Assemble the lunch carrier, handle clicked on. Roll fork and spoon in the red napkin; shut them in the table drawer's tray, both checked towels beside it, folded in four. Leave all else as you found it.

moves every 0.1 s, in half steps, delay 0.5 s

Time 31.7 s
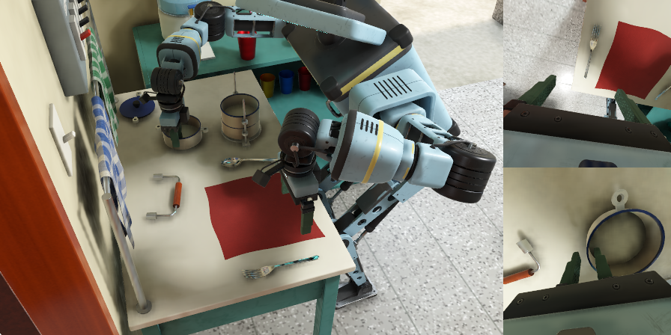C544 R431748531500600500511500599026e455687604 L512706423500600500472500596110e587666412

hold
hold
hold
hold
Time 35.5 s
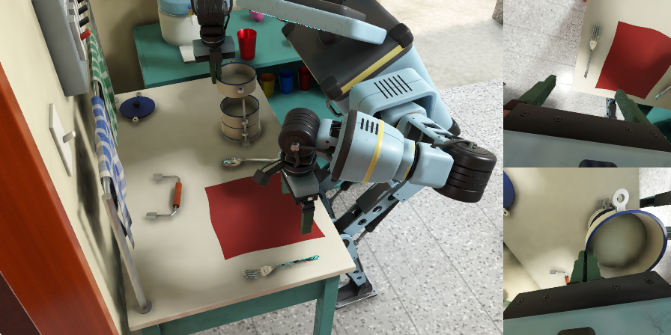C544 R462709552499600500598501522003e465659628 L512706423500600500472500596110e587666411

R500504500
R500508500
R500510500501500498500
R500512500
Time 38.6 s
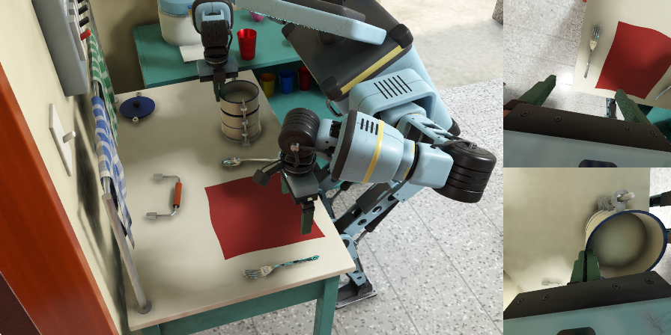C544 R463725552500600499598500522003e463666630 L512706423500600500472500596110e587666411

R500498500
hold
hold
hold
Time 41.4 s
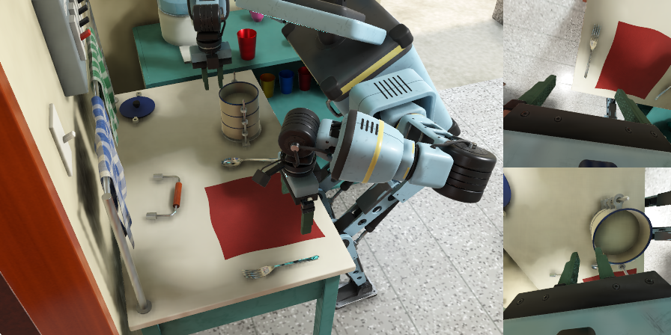C544 R459713552500600499597500522030e464663629 L512706423500600500472500596110e587666411

R446500525500468500500
R448504526502468501500
R449510524501468502500
R449514524499468502500
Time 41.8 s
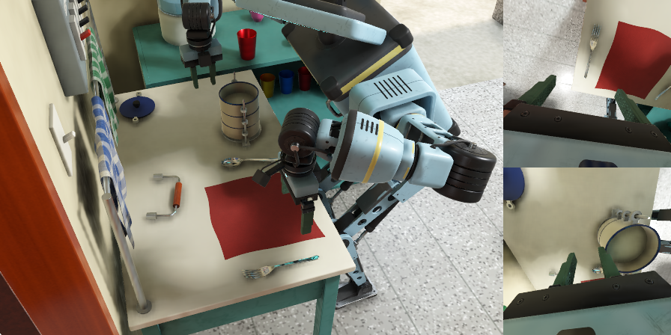C544 R451713556500600500592500538046e464665631 L512706423500600500472500596110e587666411

R448520526500468500500
R448524526500468500500
R448526526500468500500
R448524526499468502500e497514503
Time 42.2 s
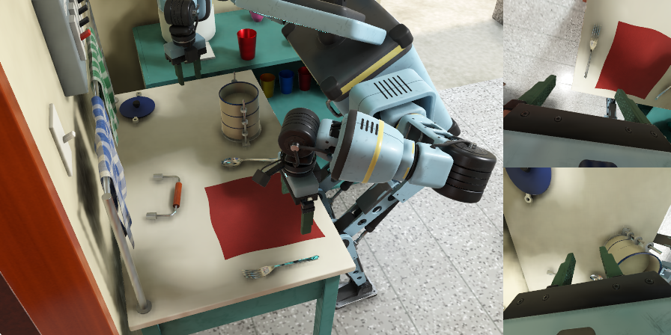C544 R440713562500600500580499559046e463669634 L512706423500600500472500596110e587666411

R448524526499468502500e498510501
R448524526500470500500
R448526526502470501500
R448526526501468502500
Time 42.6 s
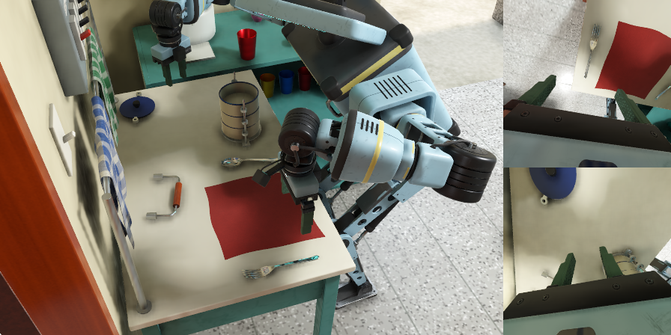C544 R428717567500600500564500577046e462673635 L512706423500600500472500596110e587666411

R448524526499466502500
R448526526500468500500
R448526526500468500500
R448526526500468500500
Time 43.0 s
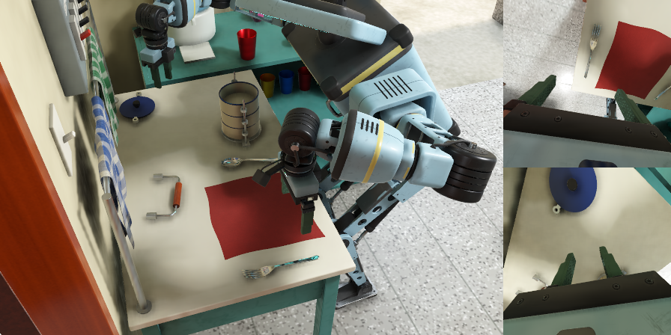C544 R418722573500600500546500589046e461676635 L512706423500600500472500596110e587666411

R449524524499468502500
R449528522499470502500
R455538518501476502500
R465548510502484501500
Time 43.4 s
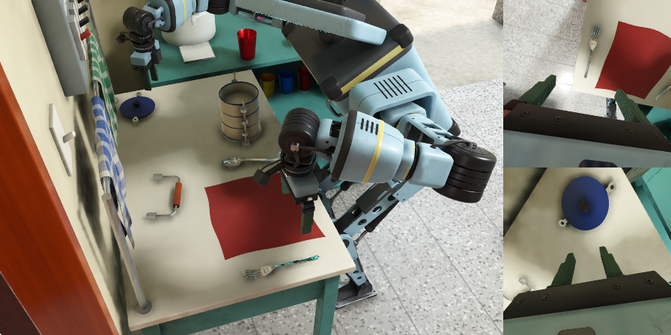C544 R406728579500600500521500598046e460680633 L512706423500600500472500596110e587666411

R477548501
R488536498
R494518498
hold
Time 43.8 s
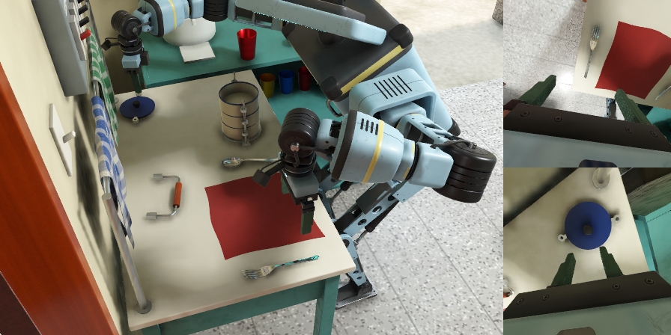C544 R395734585500600500497500600046e458684628 L512706423500600500472500596110e587666411

hold
R502504501500500500492
R502512501
R502520501
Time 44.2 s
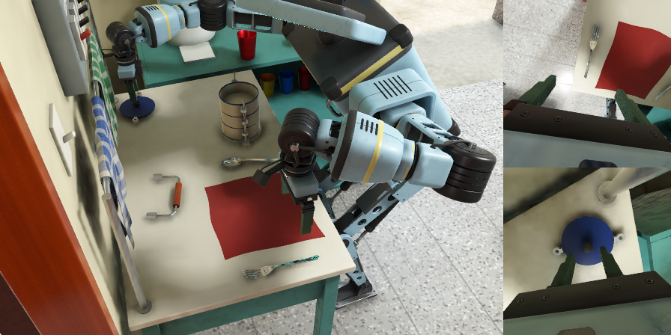C544 R389743586500600500490500600046e456689623 L512706423500600500472500596110e587666411

R502524501
R502528501498500499500
R502526501
R502520501
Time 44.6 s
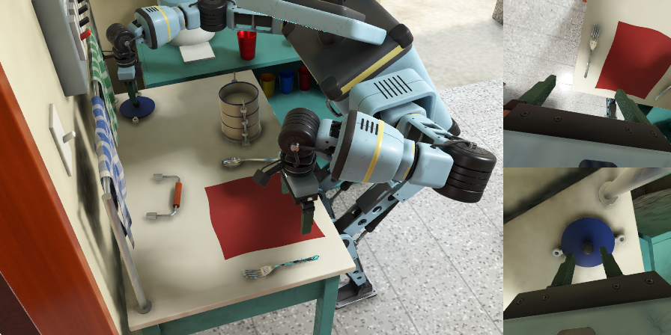C544 R389744586500600500490500600044e456690623 L512706423500600500472500596110e587666411

R500516500
hold
hold
R500498500500500500462
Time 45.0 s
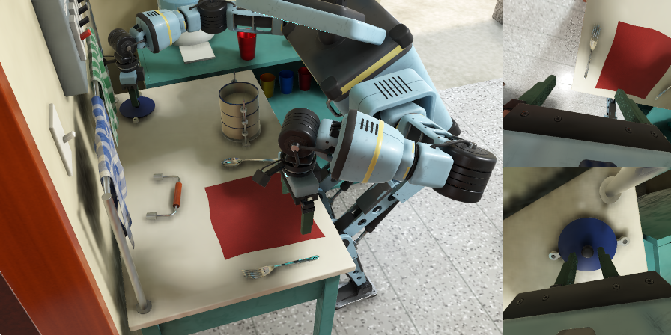C544 R389749586500600500490500600038e456692624 L512706423500600500472500596110e587666411

hold
hold
hold
hold
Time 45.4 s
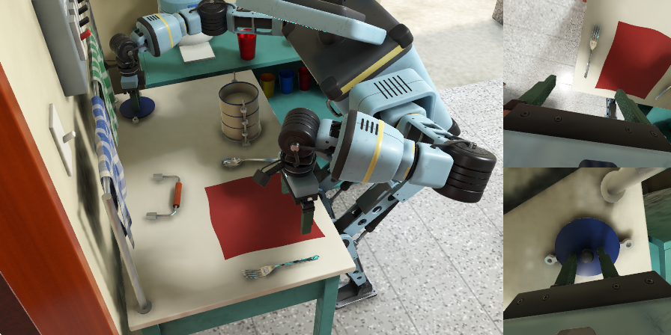C544 R390753586500600500490500600038e456694624 L512706423500600500472500596110e587666411

hold
hold
hold
R504484501
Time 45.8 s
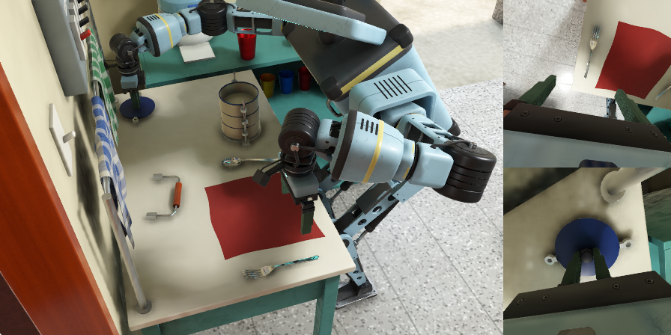C544 R390753586500600500490500600023e456694624 L512706423500600500472500596110e587666411

R508464500
R516442501
R525432499
R538432491e512460531
R551442484500500500500
R559446478
R560448476
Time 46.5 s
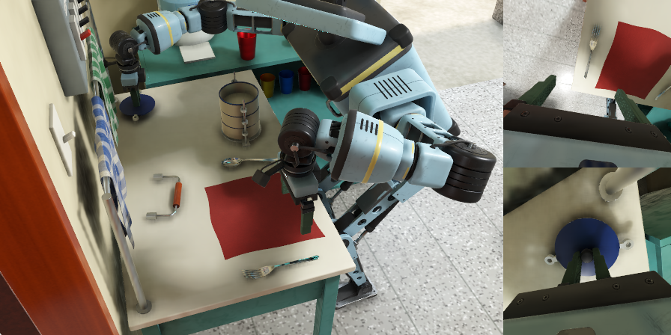C544 R390750586500600500490500600022e457692626 L512706423500600500472500596110e587666411

R560448474
R562450475
R562450475
R562452475
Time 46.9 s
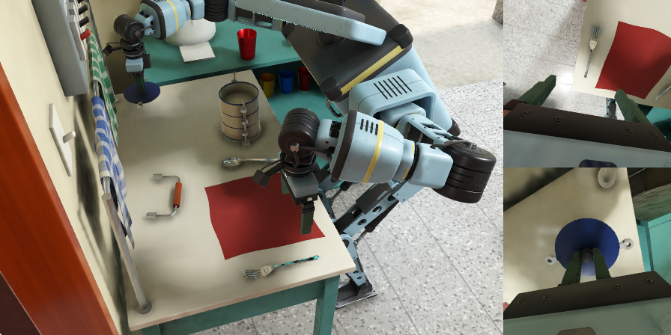C544 R398735584500600500490500600022e459684632 L512706423500600500472500596110e587666412

R565456474
R563462471500498500500e508474502
R566468468500494500500e507472498
R569474465501494498500
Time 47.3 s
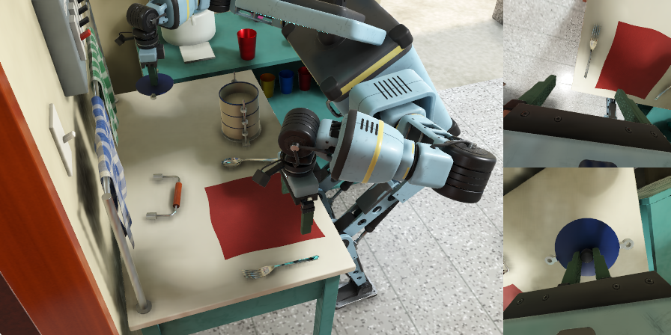C544 R412724579500600500490500600022e461679637 L512706423500600500472500596110e587666412

R572478463501494498500
R572480463500494500500
R572480463500494500500
R572480463500494500500
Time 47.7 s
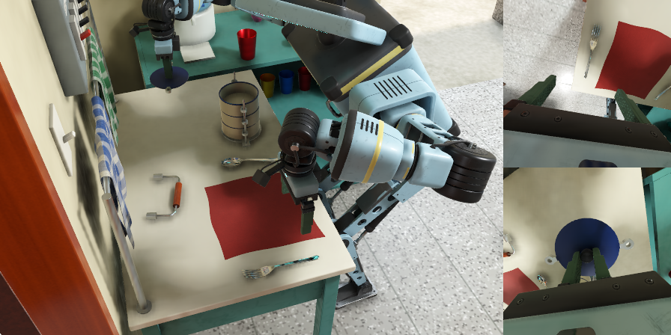C544 R425715573499600500490500599022e463674639 L512706423500600500472500596110e587666412

R572480463501492498500
R572480463
R572484470500494500500e505474478
R575490479e506476487
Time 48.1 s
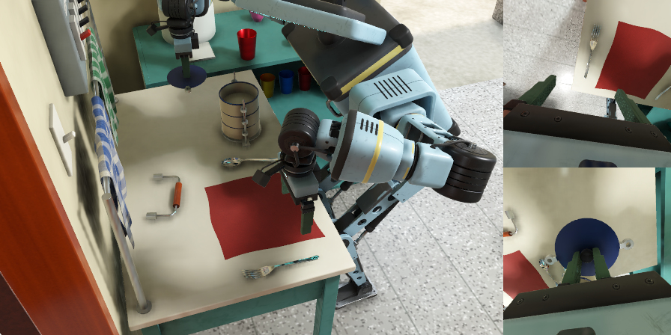C544 R441709565499600500485500599022e464670637 L512706423500600500472500596110e587666411

R578496492e506482494
R575504502e506486500
R558514507
R538520507501498498500
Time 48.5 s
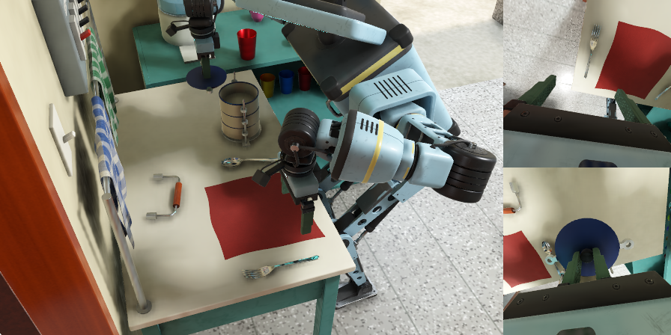C544 R454706558500600500481500598022e464666631 L512706423500600500472500596110e587666411

R517516505
hold
hold
hold
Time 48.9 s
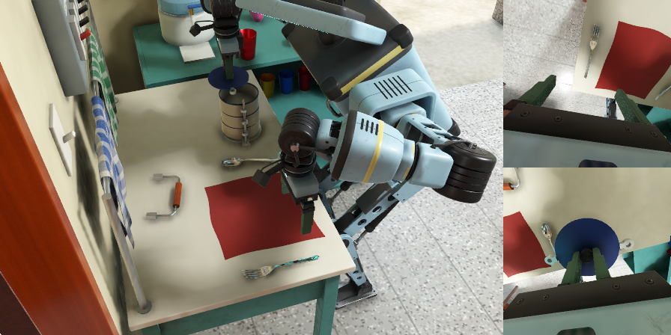C544 R473704554499600500479500598022e465661630 L512706423500600500472500596110e587666412

R498502499
R498506499
R500510500
R502512501498502499500
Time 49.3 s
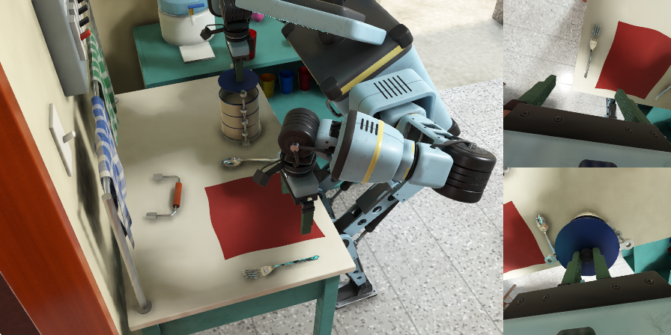C544 R478707555500600500478500598022e465662630 L512706423500600500472500596110e587666412

R500510500
R498510499
R500512500
R500512500
R500510500
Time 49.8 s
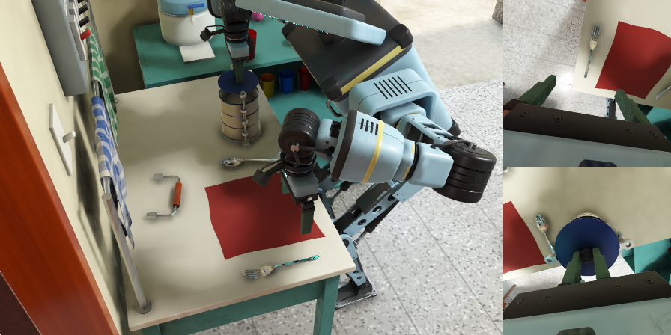C544 R478708555500600500478500598022e465662630 L512706423500600500472500596110e587666412

R500510500
R500512500
R500512500
R500510500
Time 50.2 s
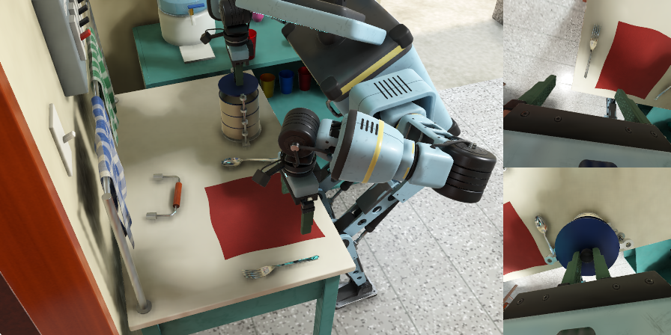C544 R478711555500600499479500598022e464664631 L512706423500600500472500596110e587666412

R500508500
R500508500
R500508500
R500508500e502496501
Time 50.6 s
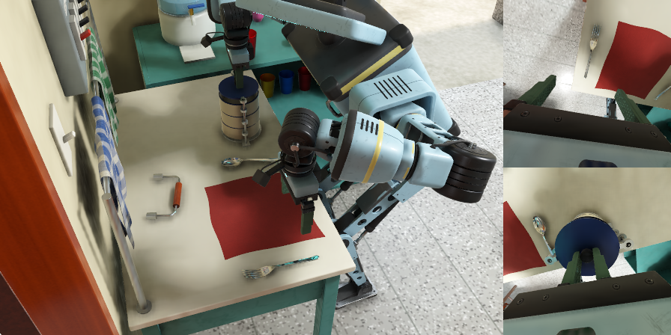C544 R478713555500600500479500598022e464665631 L512706423500600500472500596110e587666412

R500506500
R500506500
R500508500
R500508500
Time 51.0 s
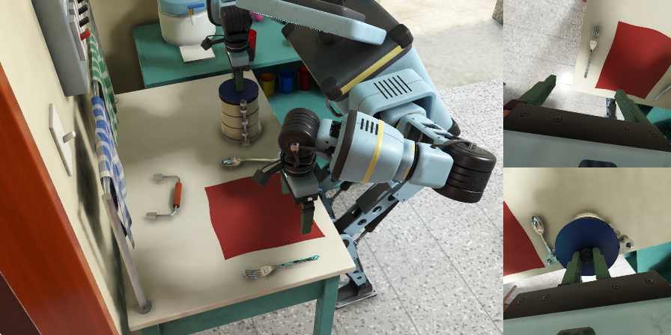C544 R478716555500600499479500598022e463666631 L512706423500600500472500596110e587666412

R500508500
R500500500
hold
hold
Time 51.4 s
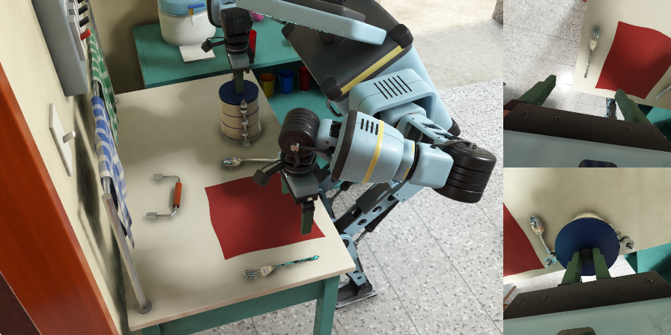C544 R478717555500600500479500598022e463666631 L512706423500600500472500596110e587666412

hold
hold
hold
R500500500500500500516
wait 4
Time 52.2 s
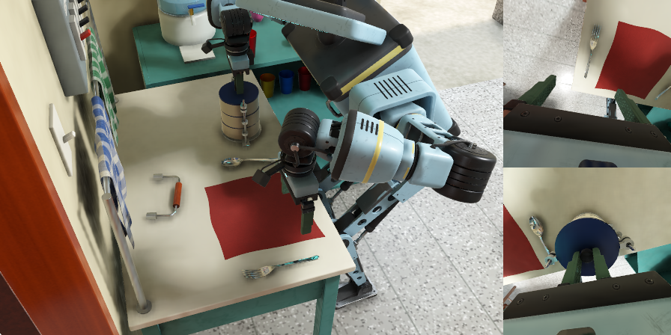C544 R478718555500600499479501598022e463667631 L512706423500600500472500596110e587666412

R500492500
R500480500
R500472500
R500474500
R502482501
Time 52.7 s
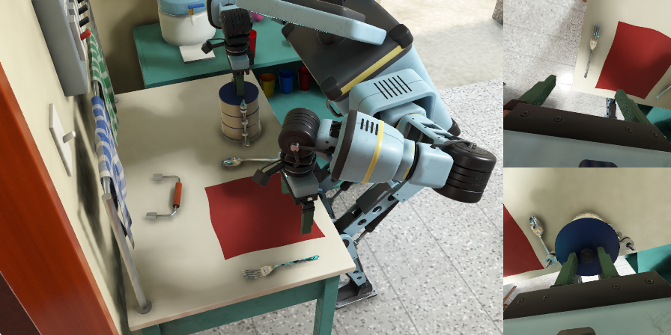C544 R478718555500600499479501598038e463667631 L512706423500600500472500596110e587666412

hold
R500498500
hold
hold
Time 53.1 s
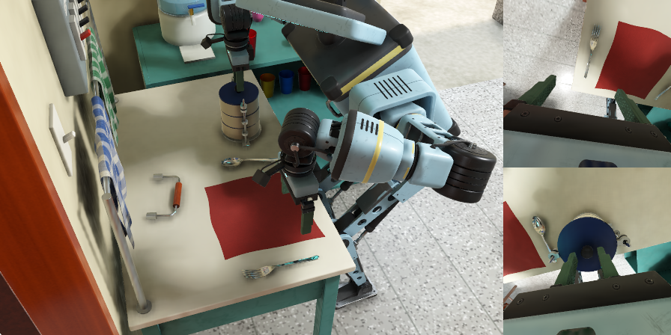C544 R478715555500600499479501598038e464665631 L512706423500600500472500596110e587666412

R488498492500504500500
R473496479500512500500
R454492465502522499500
R439488454502530499500e496488459
R438492450500532500500
